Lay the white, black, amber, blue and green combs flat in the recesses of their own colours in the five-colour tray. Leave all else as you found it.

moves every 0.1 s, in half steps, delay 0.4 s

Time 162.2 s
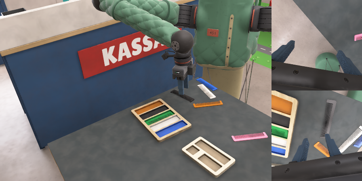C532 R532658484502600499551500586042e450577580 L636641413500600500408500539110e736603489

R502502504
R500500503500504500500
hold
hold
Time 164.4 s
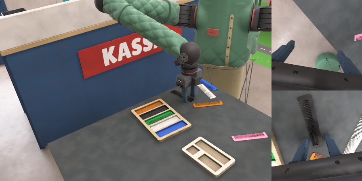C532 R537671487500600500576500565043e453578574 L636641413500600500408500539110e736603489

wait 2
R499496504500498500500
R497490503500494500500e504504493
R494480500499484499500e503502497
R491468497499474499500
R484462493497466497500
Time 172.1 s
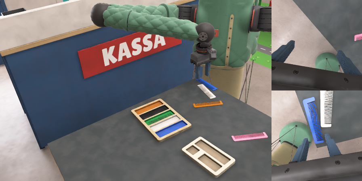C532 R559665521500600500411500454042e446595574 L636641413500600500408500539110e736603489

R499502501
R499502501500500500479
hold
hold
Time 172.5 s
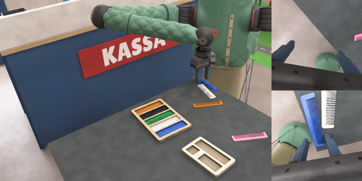C532 R559671522500600500411500454042e446597574 L636641413500600500408500539110e736603489

hold
hold
hold
R501494501500502500500
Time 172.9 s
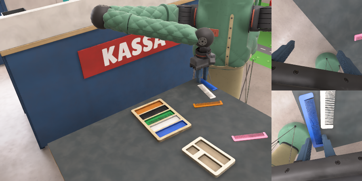C532 R559671522500600500411500454028e446597574 L636641413500600500408500539110e736603489

R499484499500506500500
R491470486500516500500
R485462472501526499500
R477464454503530500500e504488498
R470466439501534501500e508486494
R464470430501536501500e510490493
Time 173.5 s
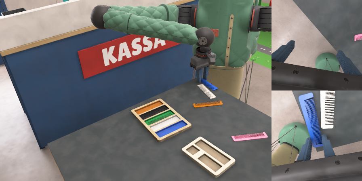C532 R559671522500600500411500455026e446596574 L636641413500600500408500539110e736603489

R464476430501536501500e511494488
R464480428501538501500e514498483
R466482428500536500500e513502480
R465486426500536500500e513508477
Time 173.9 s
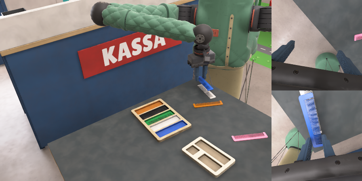C532 R554663512500600502403500476026e446593575 L636641413500600500408500539110e736603489

R462488426503536500500e516506474
R462490426503538500500e520502472
R464492428500538500500
R463492425500536500500
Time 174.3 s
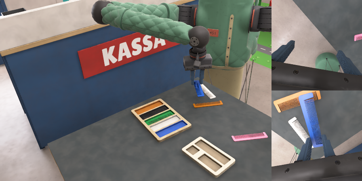C532 R547659497500600504400500502026e448591573 L636641413500600500408500539110e736603489

R463494425500536500500
R463498425501536499500e526510464
R465500426501536499500
R464502428501536499500
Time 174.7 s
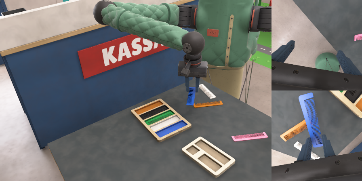C532 R539658481502600505404500529026e451591569 L636641413500600500408500539110e736603489

R465506426500536500500
R465508429500536500500
R468512432500538500500e534520458
R474518446501538499500e530520462
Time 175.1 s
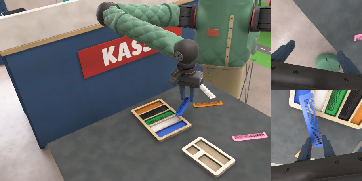C532 R532658464504600507415500553026e455591564 L636641413500600500408500539110e736603489

R482518461500534497500e523520470
R488516478499530499500
R493512490499522499500
R497506500500512500500
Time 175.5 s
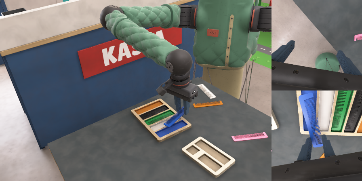C532 R525660449507600507432500574026e460594557 L636641413500600500408500539110e736603489

hold
hold
R499504501
R497512500
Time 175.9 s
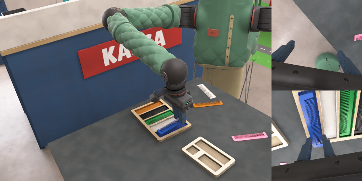C532 R522664443509599505449500586026e462596555 L636641413500600500408500539110e736603489

R496516502
R496512502500500500516
R497506503
hold
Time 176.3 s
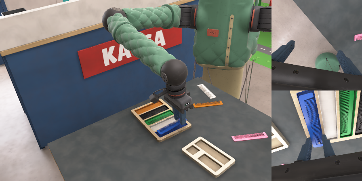C532 R522664443509599505451500587026e462596554 L636641413500600500408500539110e736603489

hold
hold
hold
R500486506499498499500
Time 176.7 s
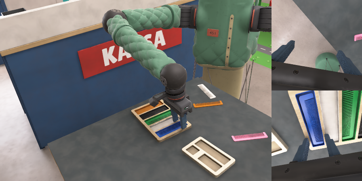C532 R521668442509599505451500587040e462598554 L636641413500600500408500539110e736603489

R503474511499494499500
R509466525499484501500
R520466540499474501500
R530466556499466501500
R538470568499462501500e492486514
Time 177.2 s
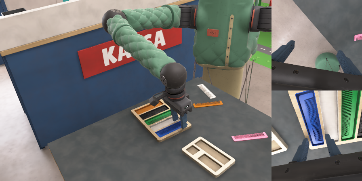C532 R522666443509599505450500587042e462598554 L636641413500600500408500539110e736603489

R538478574497462503500
R539482575497462503500
R539486575499460501500
R538490574499462501500
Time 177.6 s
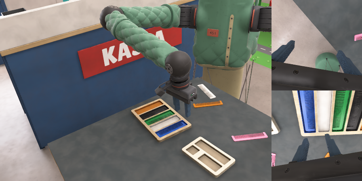C532 R526661450507600506437500577042e459595558 L636641413500600500408500539110e736603489

R539494575499462501500e492500509
R542494578499460501500e493496510
R541496576497462500500e493502507
R541498576497462500500e493504507
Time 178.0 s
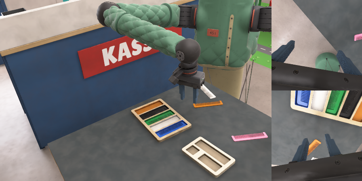C532 R535657467503600505416500554042e455591564 L636641413500600500408500539110e736603489

R539500575499460499500
R541502574500460500500
R541506574500462500500
R539508572497462500500e499508499
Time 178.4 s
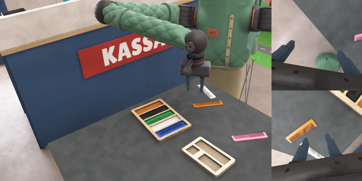C532 R544657483501600503404500528042e453589568 L636641413500600500408500539110e736603489

R532510560496462499500e496512499
R524510547499462499500e497516494
R515512531499468499500e500518492
R509510517499476499500
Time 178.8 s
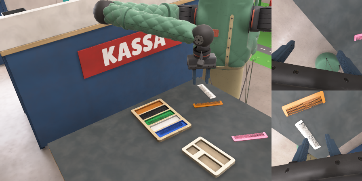C532 R552658498500600502400500500042e451590570 L636641413500600500408500539110e736603489

R503506508
R499500504500496500500
hold
R500496503
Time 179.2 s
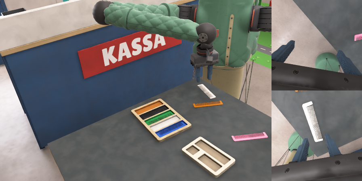C532 R557661506500600500403500474042e450591571 L636641413500600500408500539110e736603489

R500500503
R497514506
R496528507
R495534509
R496532507
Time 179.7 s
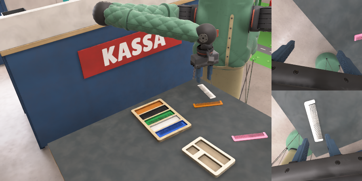C532 R557661506500600500404500471042e449592571 L636641413500600500408500539110e736603489

R497524506
R499518504
R499512501e504506493
R499508501e504506493
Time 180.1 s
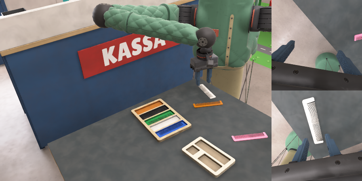C532 R557667507500600500404500471042e449595570 L636641413500600500408500539110e736603489

hold
hold
hold
R499502501500500500478
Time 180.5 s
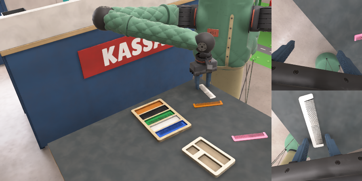C532 R556671508500600500404500471042e448597570 L636641413500600500408500539110e736603489

hold
hold
hold
hold
hold
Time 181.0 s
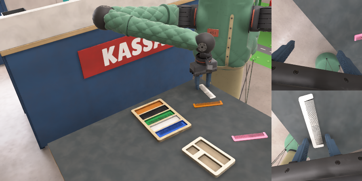C532 R556671508500600500404500471042e448597570 L636641413500600500408500539110e736603489

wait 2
R499494501500502500500
R496484499500506500500
R490470490501516499500
R481460479503526500500
R469458463503534500500
R460460446501538501500e507484498
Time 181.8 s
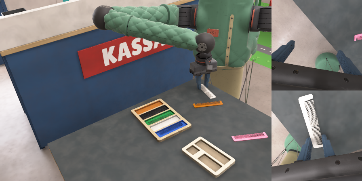C532 R556671508500600500404500472026e448597570 L636641413500600500408500539110e736603489

R454468441501540501500e507488496
R453474437501540501500e508496491
R451480435503540500500e508502488
R451484435503538500500e509506484
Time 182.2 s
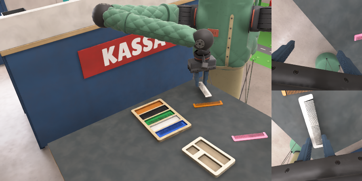C532 R554666504500600502401501485026e448594571 L636641413500600500408500539110e736603489

R450486434501538499500e511506483
R451490435501540499500e513506480
R451492432501540499500
R452496434501538501500
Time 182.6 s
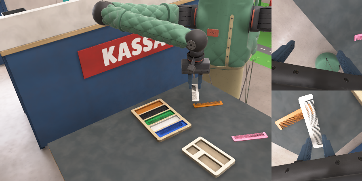C532 R543659489501600504402500517026e449591572 L636641413500600500408500539110e736603489

R450500434501540499500
R451504435501540499500e519514471
R454508438501538499500e522514468
R457512441501538499500e521520465
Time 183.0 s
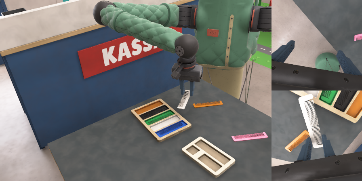C532 R534658477503600506409500541026e451591569 L636641413500600500408500539110e736603489

R463518452501540499500e517524470
R473522464499540499500e513524474
R487518482499532499500e511518480
R494512495501524499500
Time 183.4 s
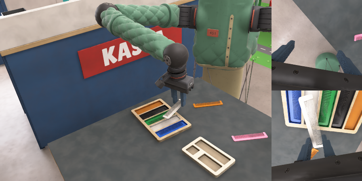C532 R523659460506600506426500568026e454593565 L636641413500600500408500539110e736603489

R499506501
R499502501500504500500
R499498501
hold
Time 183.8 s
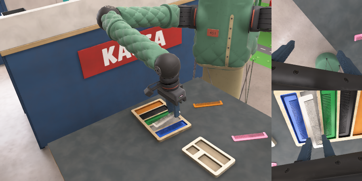C532 R517663452508600505446500584026e455595563 L636641413500600500408500539110e736603489

R500498503
R499506501
R496512502
R494514500
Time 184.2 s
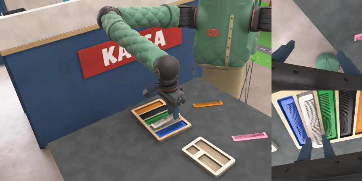C532 R517664452509599505452500588026e455596562 L636641413500600500408500539110e736603489

R494510500499500499516
R497504500
hold
hold
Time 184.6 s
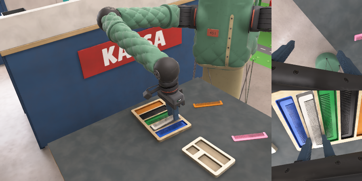C532 R516666451509599505452500588026e455597562 L636641413500600500408500539110e736603489

R500498503
hold
hold
hold
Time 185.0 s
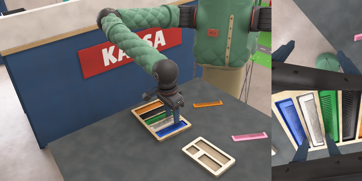C532 R516668451510599505452500588042e455598562 L636641413500600500408500539110e736603489

R502484504
R509470508499502501500
R525460515500508503500
R540460524500514503500
R561462532497516503500e519470491
R575468540497518503500
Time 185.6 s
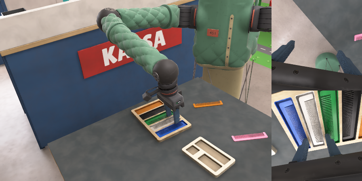C532 R516668451510599505452500588042e455598562 L636641413500600500408500539110e736603489

R582478544499518504500
R584486545499518504500
R582492544499518504500
R582496544499518504500e533480476
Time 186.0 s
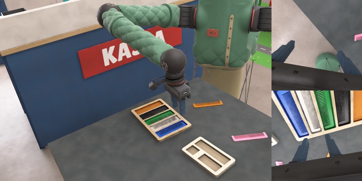C532 R525660455508600503460500592042e456591563 L636641413500600500408500539110e736603489

R584502545500518503500e537480472
R578506543500518503500e537484472
R568510536499518504500
R550512528499518504500
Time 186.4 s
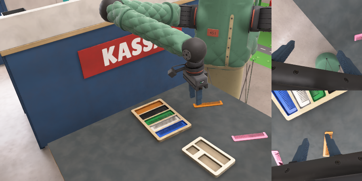C532 R540657463505600501471500596042e460585562 L636641413500600500408500539110e736603489

R533514520500514503500
R515514511500512500500
R504508507500506500500
hold
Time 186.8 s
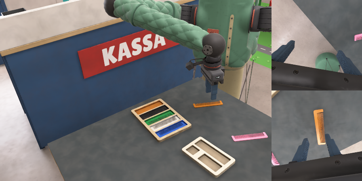C532 R558658472501600500485500599042e467579558 L636641413500600500408500539110e736603489

hold
hold
R503512503
R504528504
